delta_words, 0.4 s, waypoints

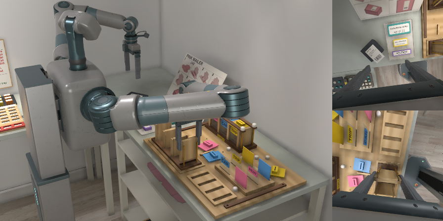R 86 910 1491, 0 100 0, -89 0 -46, 83. L -188 771 2009, 0 100 0, 46 0 -89, 128. Base. Camera 1040, -1 45 89, 100 1 0

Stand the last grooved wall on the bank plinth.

R down 17 tipaway 0 close 10 L near 1 tipaway 0 B500500500
